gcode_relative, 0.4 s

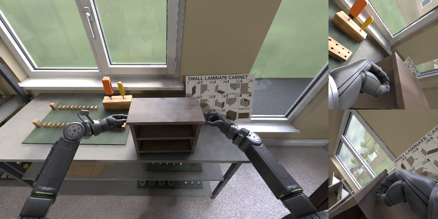R 567 -171 961, 6 100 -2, 97 -6 22, 7, tips 14 30 104, 20 49 105, 5 51 105, -8 35 48, -18 34 44. L 561 163 962, 5 -100 -1, -90 -5 43, 7, tips 12 -29 104, 20 -47 105, 6 -50 106, -9 -36 48, -19 -34 44. Base. Head 0 42. Camera 137 0 1405, 74 0 -67, 0 -100 0

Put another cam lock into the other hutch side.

T1 G91 G1 X0.1 Y3.2 Z0.2 A0.0 B0.0 C0.0 S0.0
T1 M100 (thumb) -1.7 -0.1 -0.4
T1 M100 (ring) -0.9 0.0 1.0
T2 G91 G1 X0.2 Y-3.9 Z0.3 A0.0 B0.0 C0.0 S0.0
T2 M100 (middle) -0.7 1.0 -1.0
T2 M100 (ring) 0.0 1.1 1.0
T2 M100 (little) 0.8 0.0 0.9
